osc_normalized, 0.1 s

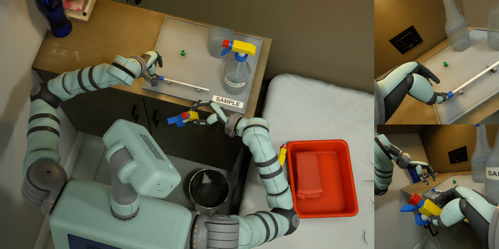R 487 -86 829, -34 82 -45, 91 41 5, 18, tips 10 27 103, 20 57 105, 4 59 104. L 600 59 848, 2 -28 -96, -100 -1 -2, 16, tips 13 -20 105, 13 -60 106, 5 -37 63. Base. Camera 0 -189 2150, 33 8 -94, 26 -97 0

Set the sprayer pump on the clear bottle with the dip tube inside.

[0.000, 0.000, 0.000, 0.000, 0.000, 0.000, 0.93, 0.000, 0.000, 0.000, 0.000, 0.000, 0.000, 0.000, 0.000, 0.000, 0.000, 0.000, 0.000, 0.000, 0.000, 0.000, 0.61, 0.000, 0.000, 0.000, 0.000, 0.000, 0.000, 0.000, 0.000, 0.000, 0.000, 0.000, 0.000]
